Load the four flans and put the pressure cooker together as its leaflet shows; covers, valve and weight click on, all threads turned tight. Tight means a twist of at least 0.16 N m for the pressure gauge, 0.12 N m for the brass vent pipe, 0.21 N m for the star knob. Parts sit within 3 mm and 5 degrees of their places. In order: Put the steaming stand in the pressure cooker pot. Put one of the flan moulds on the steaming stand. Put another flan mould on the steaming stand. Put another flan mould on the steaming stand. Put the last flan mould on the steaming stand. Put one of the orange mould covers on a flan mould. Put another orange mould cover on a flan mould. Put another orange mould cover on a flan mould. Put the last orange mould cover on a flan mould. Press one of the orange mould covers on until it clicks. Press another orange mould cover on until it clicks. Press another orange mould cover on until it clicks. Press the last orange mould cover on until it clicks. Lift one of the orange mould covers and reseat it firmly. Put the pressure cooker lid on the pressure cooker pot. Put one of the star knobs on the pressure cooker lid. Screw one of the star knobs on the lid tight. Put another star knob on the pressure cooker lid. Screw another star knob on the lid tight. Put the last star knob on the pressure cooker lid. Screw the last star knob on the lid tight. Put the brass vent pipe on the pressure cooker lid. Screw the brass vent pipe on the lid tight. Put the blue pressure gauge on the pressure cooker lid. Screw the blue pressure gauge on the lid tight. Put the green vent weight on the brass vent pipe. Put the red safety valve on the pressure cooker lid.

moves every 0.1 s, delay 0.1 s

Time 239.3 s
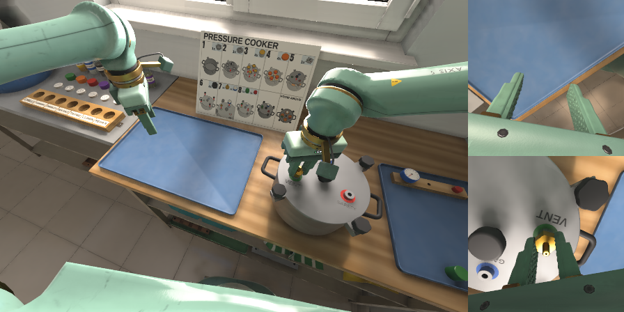C553 R541599312500600500400500499023e605521286 L444589341500600500531500405056e387533296 E508554

R500499499499557500500
R499499499499556500500
R499499499499556500500
R499499499499556500500
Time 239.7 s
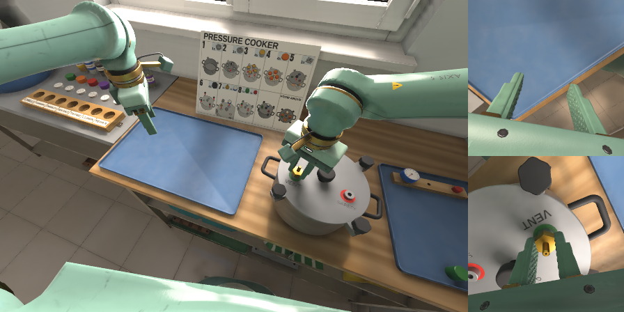C553 R541599312500600501433499574023e606525286 L444589341500600500531500405056e387533296 E508554

R499499499498556500500
R499499500499556500500
R499499500499557500500
R499499500499555501500
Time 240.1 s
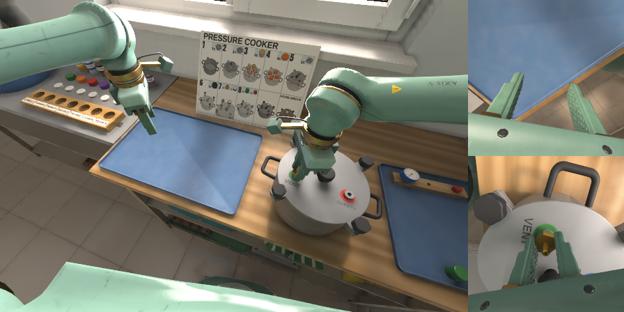C553 R541599312500600501512499599022e607530286 L444589341500600500531500405056e387533297 E508554

R499499500499556500500
R500499500499556500500
R500499500499556501500
R500499501499556501500
